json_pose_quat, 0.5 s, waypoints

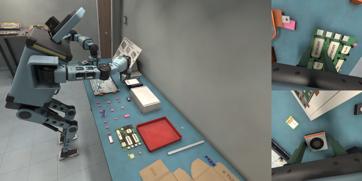R 651 -37 20, 0 0 -100, 94 -33 0, 69. L 427 282 29, 0 0 -100, -100 -5 0, 34. Base. Camera 206 -1100 713, 39 72 -58, 90 -42 9
{"right": {"position": [0.651, -0.037, 0.020], "rotation": [0.002, 0.817, 0.577, 0.001], "gripper": 0.069}, "left": {"position": [0.427, 0.282, 0.029], "rotation": [0.000, 0.725, -0.689, 0.001], "gripper": 0.034}, "base": [0.000, 0.000, 0.000]}

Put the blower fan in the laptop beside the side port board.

{"right": {"position": [0.651, -0.036, 0.018], "rotation": [-0.002, 0.816, 0.577, 0.003], "gripper": 0.029}, "left": {"position": [0.428, 0.283, 0.021], "rotation": [0.000, 0.726, -0.687, 0.001]}}
